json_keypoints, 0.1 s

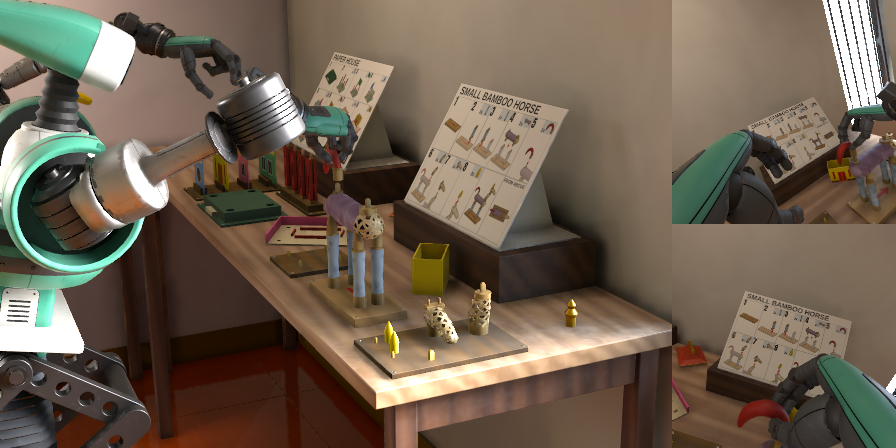R 574 52 254, 33 40 -85, 94 -10 32, 11, tips 15 32 124, 23 60 124, 6 56 125, -10 42 56, -22 41 52. L 432 286 363, 30 -47 -83, -87 22 -44, 39, tips 15 -20 124, 24 -74 125, 6 -74 125, -10 -41 66, -21 -39 60. Base. Camera -84 -1596 635, 36 89 -28, 93 -38 -3
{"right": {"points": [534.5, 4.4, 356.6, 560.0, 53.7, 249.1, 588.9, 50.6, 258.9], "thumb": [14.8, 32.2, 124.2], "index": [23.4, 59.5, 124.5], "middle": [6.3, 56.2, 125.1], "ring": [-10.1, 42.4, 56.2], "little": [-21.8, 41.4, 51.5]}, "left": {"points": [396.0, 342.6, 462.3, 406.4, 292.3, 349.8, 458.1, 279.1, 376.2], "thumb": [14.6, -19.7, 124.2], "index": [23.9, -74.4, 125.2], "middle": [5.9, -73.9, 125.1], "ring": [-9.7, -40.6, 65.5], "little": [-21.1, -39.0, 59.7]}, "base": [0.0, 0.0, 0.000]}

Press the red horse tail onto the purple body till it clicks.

{"right": {"points": [534.9, 4.3, 354.1, 565.2, 53.3, 248.4, 584.1, 51.3, 254.8], "thumb": [13.5, 38.5, 122.8], "index": [23.2, 58.2, 124.0], "middle": [5.8, 51.9, 123.0], "ring": [-10.5, 41.9, 56.6], "little": [-21.2, 40.6, 52.4]}, "left": {"points": [395.8, 342.8, 462.3, 406.4, 292.4, 349.9, 457.7, 279.4, 376.2], "thumb": [14.5, -19.6, 124.3], "index": [23.8, -74.5, 125.2], "middle": [5.9, -73.2, 125.1], "ring": [-9.7, -40.6, 65.3], "little": [-20.8, -39.0, 59.7]}, "base": [-0.2, 0.0, 0.000]}
